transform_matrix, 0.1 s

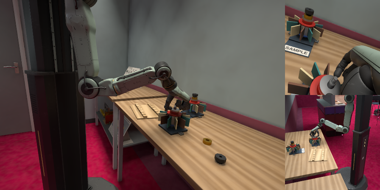R 459 287 114, -14 17 -97, 76 64 0, 25, tips 23 26 129, 23 87 130, 8 54 76, -14 52 67. Base. Camera 623 -440 372, -45 86 -24, 88 47 6
matrix: -0.629 0.765 -0.140 0.459 0.745 0.644 0.174 0.287 0.223 0.005 -0.975 0.114; gripper: 0.025; thumb: 0.023 0.026 0.129; index: 0.023 0.087 0.130; middle: 0.008 0.054 0.076; ring: -0.014 0.052 0.067
base: 0.000 0.000 0.000

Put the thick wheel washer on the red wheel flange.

matrix: -0.628 0.766 -0.141 0.459 0.746 0.643 0.174 0.287 0.224 0.004 -0.975 0.113; gripper: 0.010; thumb: 0.022 0.040 0.124; index: 0.024 0.075 0.126
base: 0.000 0.000 -0.001
